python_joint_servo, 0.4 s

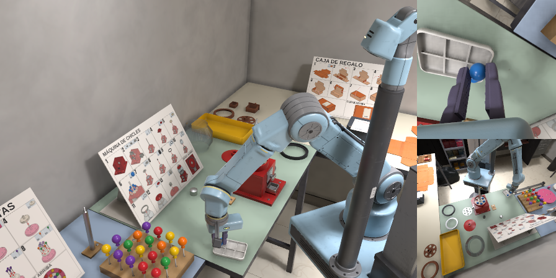R joints -91 44 -20 107 16 39 54, 170 488 48, -1 1 -100, 17 98 0, 20. Torso joints 509. Base. Camera -616 843 918, 80 -33 -50, -38 -92 0
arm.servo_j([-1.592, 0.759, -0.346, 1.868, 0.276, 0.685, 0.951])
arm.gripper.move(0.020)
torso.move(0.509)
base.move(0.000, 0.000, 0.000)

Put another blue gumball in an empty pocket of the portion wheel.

arm.servo_j([-1.525, 0.649, -0.375, 2.006, 0.330, 0.669, 0.973])
arm.gripper.move(0.017)
